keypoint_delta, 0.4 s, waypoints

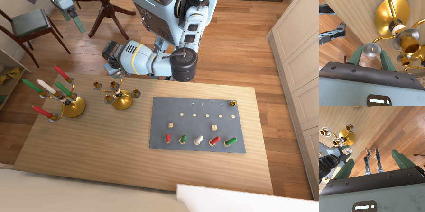R -392 433 612, 0 100 0, -72 0 69, 110. L -241 668 509, -15 97 19, -80 -1 -60, 52. Base. Camera 837, -2 91 42, 100 3 0

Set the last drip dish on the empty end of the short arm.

R500500499500500501500500501 L500499500490500493511501508 B500500500
